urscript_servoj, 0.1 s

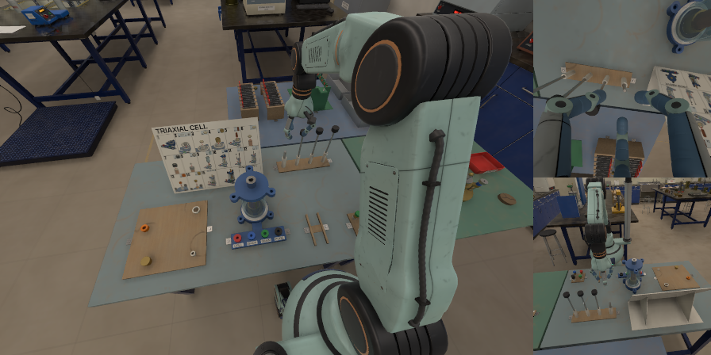R joints -1 27 82 0 66 -69, 547 6 259, -1 0 -100, 36 93 0, 46, tips 0 -34 146, 25 14 146, -26 15 146. Torso joints 304. Base. Camera 41 198 718, 56 -9 -82, -16 -99 0
servoj([-0.0090, 0.4694, 1.4316, 0.0030, 1.1479, -1.1996])
rq_move(172)
set_thumb([0.000, -0.034, 0.146])
set_index([0.025, 0.014, 0.146])
set_middle([-0.026, 0.015, 0.146])
set_torso([0.304])
set_base([0.000, 0.000, 0.0000])

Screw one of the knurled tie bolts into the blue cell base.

servoj([0.0508, 0.5604, 1.2922, 0.0097, 1.1878, -1.1619])
rq_move(198)
set_thumb([0.000, -0.025, 0.144])
set_index([0.016, 0.009, 0.143])
set_middle([-0.018, 0.011, 0.143])
